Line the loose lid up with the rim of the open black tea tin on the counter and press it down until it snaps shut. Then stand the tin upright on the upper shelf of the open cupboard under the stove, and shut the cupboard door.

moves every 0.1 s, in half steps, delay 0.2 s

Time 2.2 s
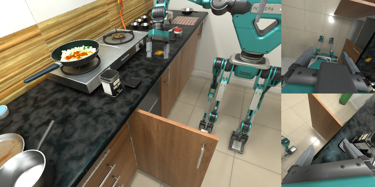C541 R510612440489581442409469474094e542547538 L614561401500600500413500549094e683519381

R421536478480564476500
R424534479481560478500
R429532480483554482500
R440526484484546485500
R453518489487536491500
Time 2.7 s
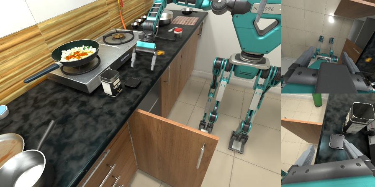C541 R491621435474575440405489528094e537556532 L614561401500600500413500549094e683519381

R465512492491526495500
R478508495494516496500
R488504497496510497500
hold
hold
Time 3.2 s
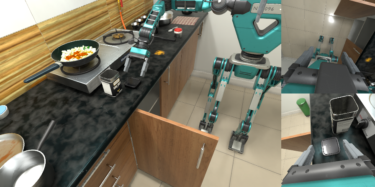C541 R481626432463572441415500553094e533566528 L614561401500600500413500549094e683519381

R500500500
hold
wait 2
R492508488500494500500
R483520479500488500500
R485534483500490500500
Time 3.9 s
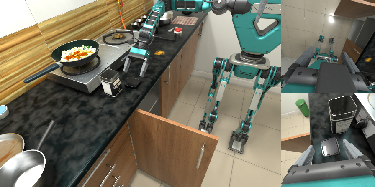C541 R480626431464572441415500552094e533568527 L614561401500600500413500549094e683519381

R491542491500494500500
R496540497
R499532498
R500524500
R500518500
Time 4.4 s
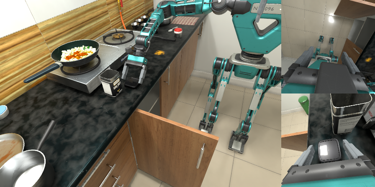C541 R478636428467572439412500547094e532575523 L614561401500600500413500549094e683519381

hold
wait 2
R500500500500500500460
R500500500500500500460
R500500500500500500460
R500500500500500500460
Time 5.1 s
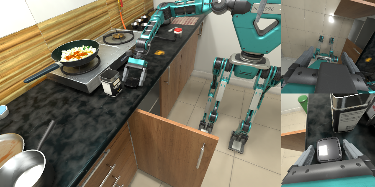C541 R478638428467572439412500547094e532577523 L614561401500600500413500549094e683519381

R500500500500500500460
R500500500500500500490
R500500500500500500490
R500500500500500500490
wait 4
R498482501
R499460503
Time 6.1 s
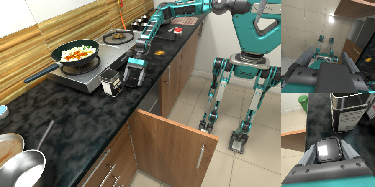C541 R478638428467572439412500547081e532577523 L614561401500600500413500549094e683519381

R497436504
R494420505
R487412510
R482410513498500501500
R468418506
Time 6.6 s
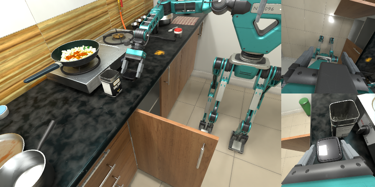C541 R476621430467572439412500547081e532569526 L614561401500600500413500549094e683519381

R455430494500502500500
R451452485
R457470483
R469482486500502500500
R481490491
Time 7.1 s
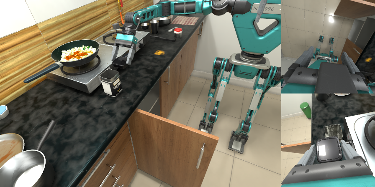C541 R465604429467572439412500548081e530575519 L614561401500600500413500549094e683519381

R491496495
hold
hold
hold
hold
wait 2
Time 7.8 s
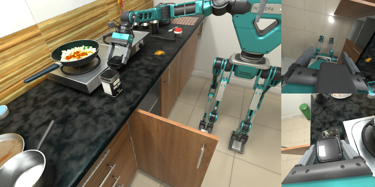C541 R463603427466572439413500549081e529577515 L614561401500600500413500549094e683519381

R486500484505502502500
R471500467511504504500
R463506453513504505500
R462510452516504506500
R470518461513504505500
R481522474508504503500
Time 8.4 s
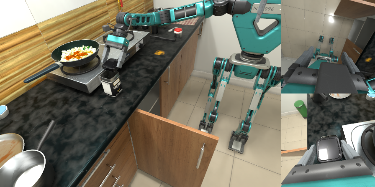C541 R457604420464576446414494550081e527581503 L614561401500600500413500549094e683519381

R490522489
R496520497
R498516501
R498510501
R499504507
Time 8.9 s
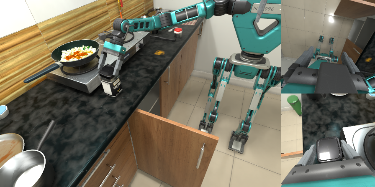C541 R453609415461578451415490552081e527582491 L614561401500600500413500549094e683519381

R497500512
R497500512497500499500
R499504507495500498500
R500508504490500498500
R499510503488500497500
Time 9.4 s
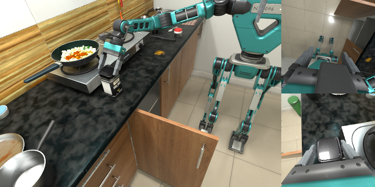C541 R452610417462577449415492552081e527582493 L614561401500600500413500549094e683519381

R501510502487500495500
R500510500489500496500
R500506500493500499500
hold
hold
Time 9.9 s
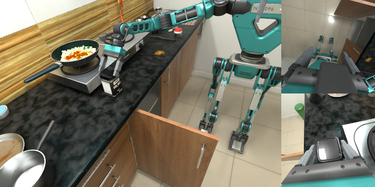C541 R452613417464572441415500552081e528585497 L614561401500600500413500549094e683519381

hold
R499508498
R499516498
R499522498
R500528500
R499536498
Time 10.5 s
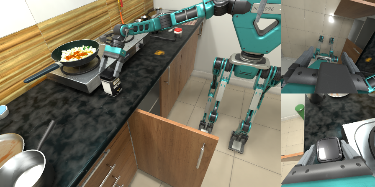C541 R452614417463571440415500552081e528585497 L614561401500600500413500549094e683519381

R499542498
hold
R499542498
hold
hold
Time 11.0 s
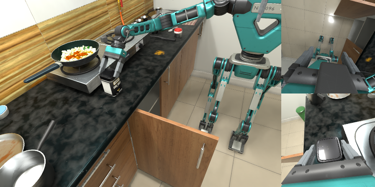C541 R452615417463570439415500552082e528586498 L615561402500600500413500549094e683519380

R499518498504500498500
R500504500500500500500
R500494500
R500488500
R500484500
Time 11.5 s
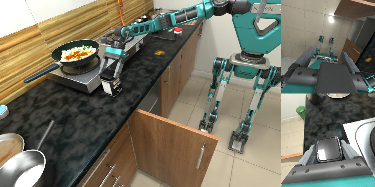C541 R452615417463570439415500552081e528586499 L614561401500600500413500549094e683519381

R500486500
R500492500
hold
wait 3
R512498497
R524498491
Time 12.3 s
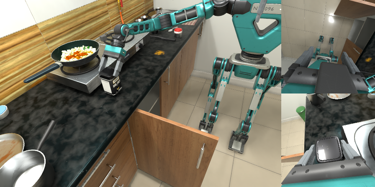C541 R452613417463570439415500552081e528585499 L614561401500600500413500549094e683519381

R532500489
R534502488
R526508490
R517510494
R508508498
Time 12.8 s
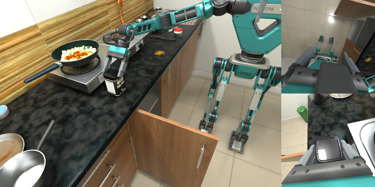C541 R459613414463570439415500552081e528586503 L614561401500600500413500549094e683519381

R500506500500500500513
hold
hold
hold
hold
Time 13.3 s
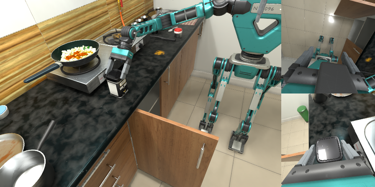C541 R460615414463570439415500552084e529586503 L614561401500600500413500549094e683519381

hold
R500504500
R502514499495500503500
R502526499490500507500
R499536498486500509500
R499544498485500509500
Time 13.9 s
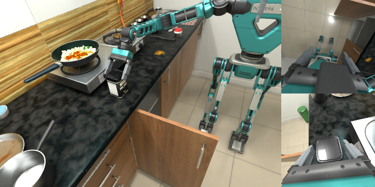C541 R461616414462568438415500552094e529587504 L614561401500600500413500549094e683519381

R499542498485500509500
R500536500485500509460
R500526500490500507460
R500516500495500503460
R500506500496500502500
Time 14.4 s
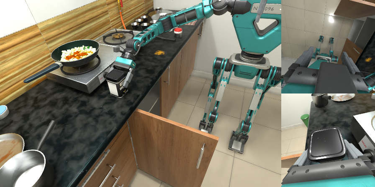C541 R460627414456556429415500553094e531591509 L614561401500600500413500549094e683519381

R500502500498500501460
R500500500500500500460
R500500500500500500490
R500500500500500500490
R500500500500500500490
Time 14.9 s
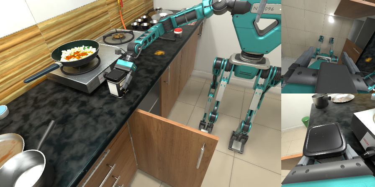C541 R460629414455553428415500553078e532593510 L614561401500600500413500549094e683519381

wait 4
R505482502500498500500
R515464504500494500500
R537450513500488500500
R562450524502482499500
R578458530500478500500
R584470529500476500500
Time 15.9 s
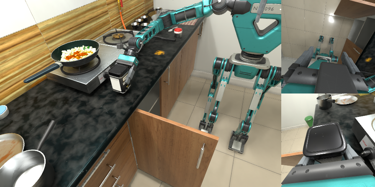C541 R468620417462554425411500545078e532584518 L614561401500600500413500549094e683519381

R576482526502478499500
R566488522502480499500
R563492521500482500500
R567494526498486501500
R584502529498488501500
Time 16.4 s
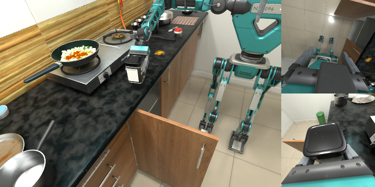C541 R489616423477554419404500527078e534559528 L614561401500600500413500549094e683519381

R600510528496492500500
R604522524492502502500
R602532514490510502500
R590540504490518502500
R573544496488524503500
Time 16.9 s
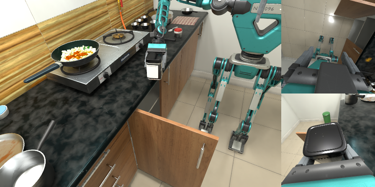C541 R515620430478549416403499525078e540552536 L614561401500600500413500549094e683519381

R559546485490530502500
R547542473492534502500
R533544458496540502500
R521544441501544502500
R509542425504546498500
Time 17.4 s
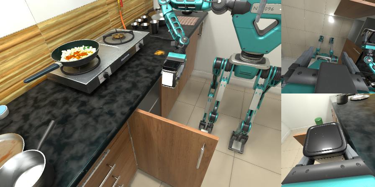C541 R530631425455542421413501549078e534565530 L614561401500600500413500549094e683519381

R500538416506548495500e514636374
R494530412507544492500e524604367
R489524415505540491500e532576375
R488520428503532492500
R489512443504524494500
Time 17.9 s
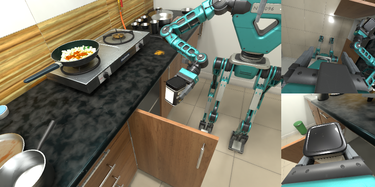C541 R530643401428549452445500583078e537607494 L614561401500600500413500549094e683519381

R490506460502516495500
R493502477501510497500
R496500491500506500500
hold
hold
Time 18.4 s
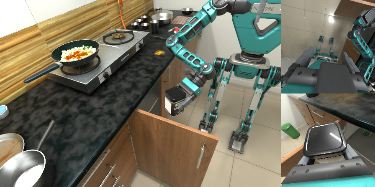C541 R528645392424554464457500590078e542611480 L614561401500600500413500549094e683519380

hold
R501500497e508512503
Re525532510
Re538548515
Re544550514
Re550550512
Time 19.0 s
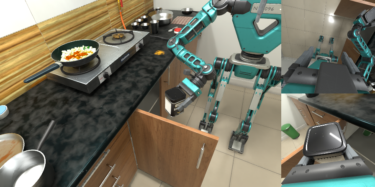C541 R528645391423553464457500590078e547618481 L614561401500600500413500549094e683519380

Re555548509
R503498501e561548507
Re563544503
R502498499e568540499
Re573538495
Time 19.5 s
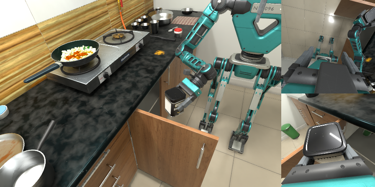C541 R528645391423553464457500591078e559628483 L614561401500600500413500549094e683519380

Re575534491
Re578528488
Re563518488
hold
hold
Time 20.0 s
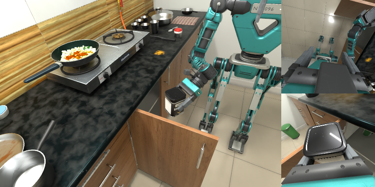C541 R528645391423553464458500591078e579638481 L614561401500600500413500549094e683519381

hold
R500506500e503506501 L500506500
R500518500e504520500 L500520500e500520500
R500530500e503532501 L500532500e500530500
R500528500e500532500 L500530500e500530500
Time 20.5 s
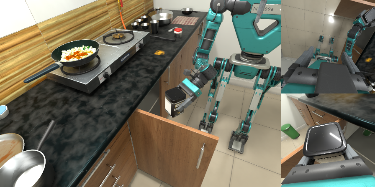C541 R528646392423553464458500591078e583639480 L614562401500600500413500549094e683520381

R500514500e498518501 L500516500e500518500
hold
hold
hold
hold
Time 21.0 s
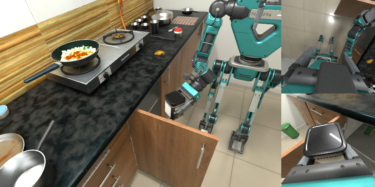C541 R527651392423553464458500591078e583645480 L614567401500600500413500549094e683525381

R493516514500502500500
R483534530500504500500
R475552545500506500500
R468562555500508500500
R465568561500510500500
R465568561500510500500
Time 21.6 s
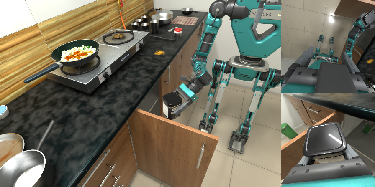C541 R524658397422553466460500592078e583646486 L614567401500600500413500549094e683525380

R465568563500510500500
R465566563500510500500e508502536
R465566563500512500500
R466564565500512500500
R464562565501512502500
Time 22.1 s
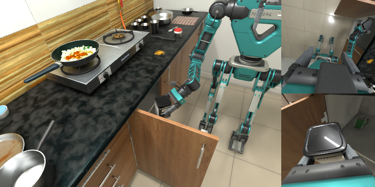C541 R513679416419553475470500595078e584646500 L614567401500600500413500549094e683526381

R463562566501514502500
R464562568500514500500
R464560570500514500500
R463556573500516500500
R462554573500520500500
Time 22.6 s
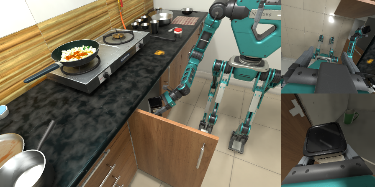C541 R504695433417553484481500598078e583646504 L614567401500600500413500549094e683526381

R461550578500522500500
R462542580500524500500
R463530581500528500500
R467520580500530500500
R469512574500528500500
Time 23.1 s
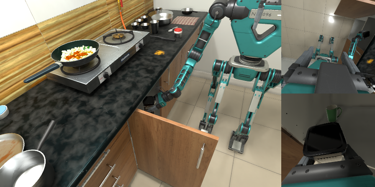C541 R493711456415553502503500600078e580645504 L614567401500600500413500549094e683526381

R472510566501526502500
R470508563501524502500
R470508558500522500500
R471514542500514500500
R473522522500506500500
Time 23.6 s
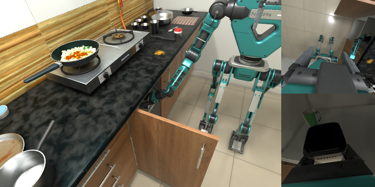C541 R485715474418553522526500597078e576644502 L614567401500600500413500549094e683526381

R480526509
R493524503
R500522500500500500500
R500518500
hold
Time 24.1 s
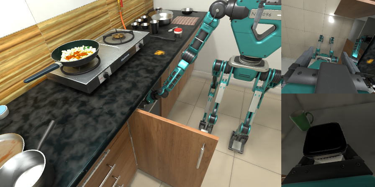C541 R479721480420553527532500595078e569641494 L614567401500600500413500549094e683526381

L500500500
hold
hold
hold
R503504501499500498516
hold
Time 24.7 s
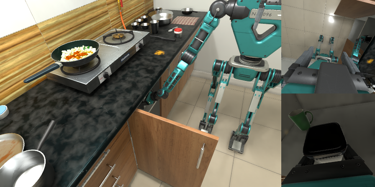C541 R479722480419552528532500595078e567640491 L614567401500600500413500549094e683526380

hold
hold
hold
hold
hold
hold
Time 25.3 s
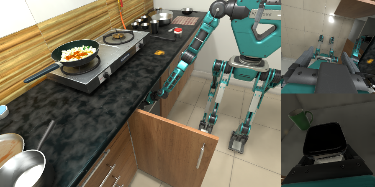C541 R479722480420553527532500595087e567641492 L614567401500600500413500549094e683526380

R504500498
R519500493
R536498487
R550496483
R558496482
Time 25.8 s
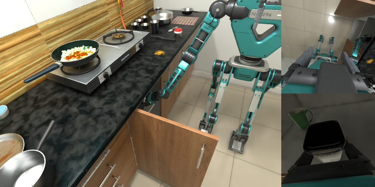C541 R483722479420553527532500595094e571642494 L614567401500600500413500549094e683525381

R569494477
R575488471e561516518
R571478458501498502500
R561468442501496502500
R546458428500494500500
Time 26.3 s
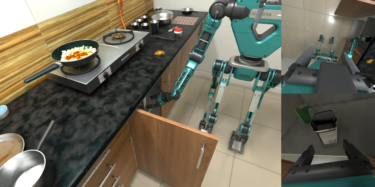C541 R500720472420553527532500595094e583646500 L614567401500600500413500549094e683525381

R530450417500492500500
R519448414501490502500
R515448414501490502500
R511448415501492502500
R511452420500492500500
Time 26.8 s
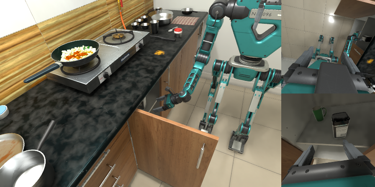C541 R510705449417552521524500597094e592648494 L614567401500600500413500549094e683525380

R507458430500492500500
R505468445501494502500
R503478463501496502500
R501486479500498500500
R499494489
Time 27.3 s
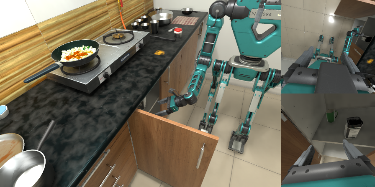C541 R512695432416551516518499598094e591647485 L614567401500600500413500549094e683525380

hold
hold
R501500502
hold
R499498498500500500460
R495482489497500499460
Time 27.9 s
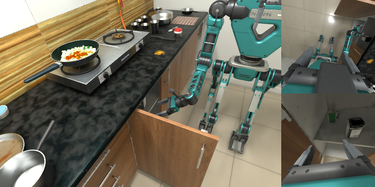C541 R512694430416552516518500598094e591647485 L614567401500600500413500549094e683525380

R490462478496502497460
R480438463496504495460
R474422450494504496460
R472412445493504494460
R473410442493504494460
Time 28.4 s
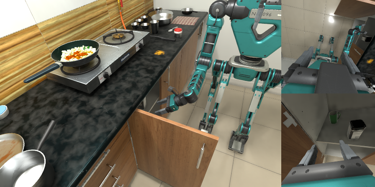C541 R508684424417554516520502598064e589646478 L614567401500600500413500549094e683525380

R473412438493504494460
R472414436493502494460
R474418430493498494467
R476422425495496494500
R477426418494494492500
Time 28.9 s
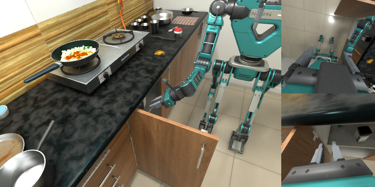C541 R501660407421559514523508597019e580638461 L614567401500600500413500549094e683525380

R480436410492488493500e478442431
R487456402493480494500
R494476394493472494500
R498496402493472494500
R501514418494474496500
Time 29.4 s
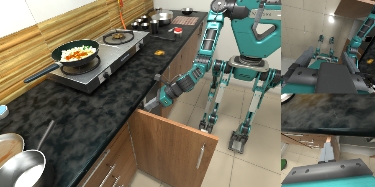C541 R496643382424565501511512599000e573622443 L614567401500600500413500549094e683525380

R501528442496480497500
R500536462497486499500
R500534480
R500526491499498498500
R499514498
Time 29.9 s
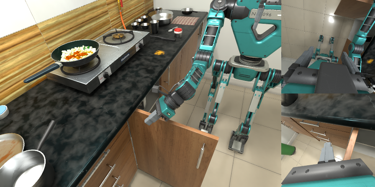C541 R496649365427567485494516599000e571614438 L614567401500600500413500549094e683525380

hold
R500502500
hold
hold
R508510507
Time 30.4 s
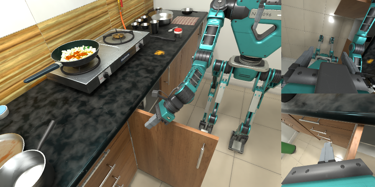C541 R496651364428567484493516599000e571614438 L614567401500600500413500549094e683525380

R515522517502502499500
R524522526504506498500
R530512530504508498500
R536506538504508498500
R541504545505510496500
